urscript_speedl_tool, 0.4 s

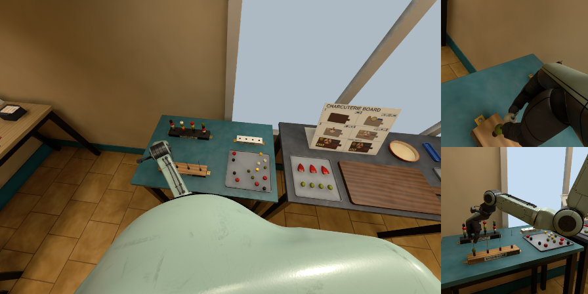R -347 799 466, -13 99 -5, -32 0 95, 7, tips 20 37 148, 22 72 150, 8 54 76, -13 51 67. Base. Camera 927, 0 83 56, 100 0 0

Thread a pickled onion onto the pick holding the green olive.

speedl(in_tool([-0.008, -0.001, 0.066, 0.00, 0.00, 0.00]), a=5)
rq_move(255)
set_thumb([0.000, 0.000, 0.000])
set_index([0.000, 0.000, 0.000])
set_middle([0.000, 0.000, 0.000])
set_ring([0.000, 0.000, 0.000])
set_base([0.000, 0.000, 0.000])
